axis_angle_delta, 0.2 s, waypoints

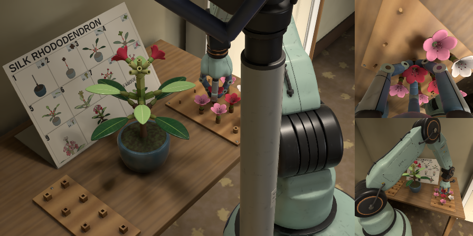R 415 -320 41, 0 0 -100, -100 -9 0, 6, tips 0 -10 146, 10 6 146, -10 6 146. Base. Camera -293 659 1016, 49 -56 -66, -75 -66 0

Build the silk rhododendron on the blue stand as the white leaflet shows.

position: 0.0 0.0 1.1; gripper: 0.0; thumb: 0.0 1.1 -0.6; index: -1.4 -0.8 -0.9; middle: 1.4 -0.8 -0.9
